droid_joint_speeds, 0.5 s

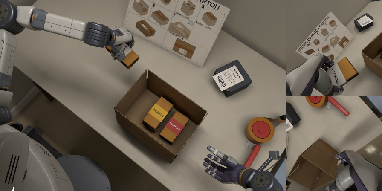R joints 93 59 -82 65 -51 102 -88, 555 -326 247, -21 96 -21, 5 -20 -98, 96, tips 15 -12 123, 21 105 125, 4 106 126, -13 107 122, -28 104 102. L joints 108 44 -95 104 77 -81 64, 579 177 227, -10 0 -99, -99 -6 10, 59, tips 16 -8 125, 21 -83 126, 4 -82 125, -13 -82 122, -27 -80 109. Torso joints 621. Base. Camera 273 -303 1317, 22 25 -94, 76 -65 0

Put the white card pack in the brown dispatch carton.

[0.00, 0.00, 0.00, 0.00, 0.00, 0.00, 0.00, 0.00, 0.000, 0.000, 0.000, 0.000, 0.000, 0.000, 0.000, 0.000, 0.000, 0.000, 0.000, 0.000, 0.000, 0.000, 0.000, -0.08, -0.58, 0.21, -0.41, 0.37, 0.23, -0.99, 0.54, -0.003, 0.001, 0.000, 0.003, -0.001, -0.002, 0.000, 0.000, 0.000, 0.000, 0.000, 0.000, -0.002, 0.000, 0.000, 0.002, 0.000, 0.000, 0.000]
